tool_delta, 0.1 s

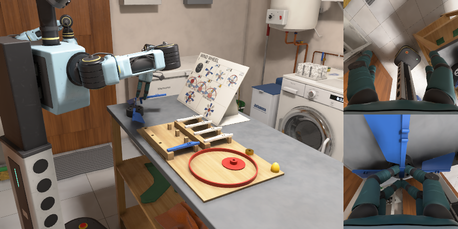R -150 453 1374, -24 97 -2, 7 -1 -100, 5, tips 19 -8 130, 19 13 131, -19 5 130, -19 -4 130. L -553 337 1596, 0 100 0, 99 0 -12, 112, tips 19 66 131, 19 -66 131, -19 -66 131, -19 66 131. Base. Camera 553, 0 37 93, 100 0 0

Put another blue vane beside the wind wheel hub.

R501499504501500500495t500526484i501460471m500465470r500535470 L500500500 B500500500
